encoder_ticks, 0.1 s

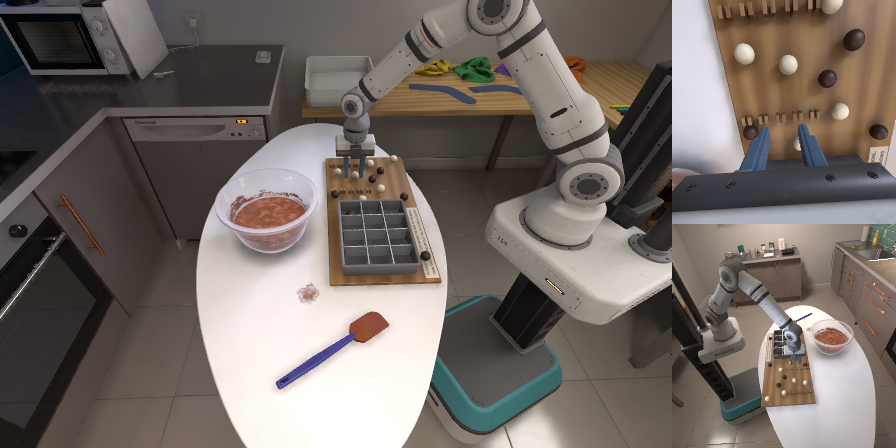R joints 54 39 99 1 43 59, 389 -445 87, 0 1 -100, -92 40 0, 35. Torso joints 532. Base. Camera 818 307 688, -32 -65 -69, -90 44 1
2660,2489,3177,2058,2532,2722,35,532,0,0,2048

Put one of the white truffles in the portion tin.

2714,2522,3121,2053,2554,2671,35,532,0,0,2048
